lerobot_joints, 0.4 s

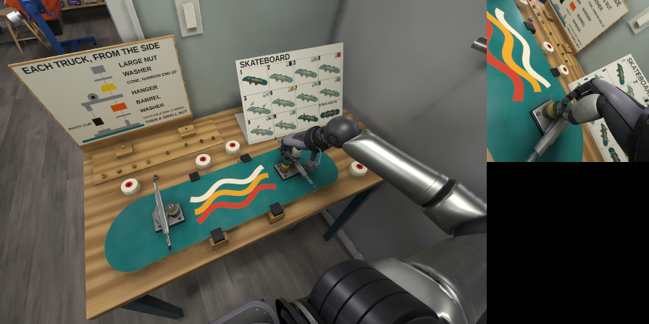R joints 142 104 37 118 -100 -55 1, 434 -325 127, 2 2 -100, 95 31 3, 3, tips 12 30 104, 13 54 105, 6 38 53, -8 36 46. Torso joints 789. Base. Head -25 52. Camera 118 -34 635, 56 -26 -79, -42 -91 0
{"j1.pos": 141.9, "j2.pos": 104.3, "j3.pos": 37.4, "j4.pos": 117.5, "j5.pos": -100.3, "j6.pos": -55.3, "j7.pos": 0.7, "grip.pos": 4, "thumb_x.pos": 12.2, "thumb_y.pos": 30.0, "thumb_z.pos": 104.2, "index_x.pos": 13.5, "index_y.pos": 54.3, "index_z.pos": 105.0, "middle_x.pos": 5.6, "middle_y.pos": 37.6, "middle_z.pos": 52.8, "ring_x.pos": -8.3, "ring_y.pos": 36.5, "ring_z.pos": 46.5, "t1.pos": 789.2, "forward.pos": 0.0, "left.pos": 0.0, "turn_left.pos": 0.0, "pan.pos": -24.9, "tilt.pos": 51.9}

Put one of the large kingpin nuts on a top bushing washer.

{"j1.pos": 142.4, "j2.pos": 87.2, "j3.pos": 28.1, "j4.pos": 129.1, "j5.pos": -133.8, "j6.pos": -75.3, "j7.pos": 87.0, "grip.pos": 0, "thumb_x.pos": 16.1, "thumb_y.pos": 41.7, "thumb_z.pos": 100.4, "index_x.pos": 15.5, "index_y.pos": 39.2, "index_z.pos": 100.1, "middle_x.pos": 5.6, "middle_y.pos": 37.6, "middle_z.pos": 52.7, "ring_x.pos": -8.3, "ring_y.pos": 36.5, "ring_z.pos": 46.4, "t1.pos": 788.6, "forward.pos": 0.0, "left.pos": 0.3, "turn_left.pos": 0.0, "pan.pos": -24.9, "tilt.pos": 51.9}
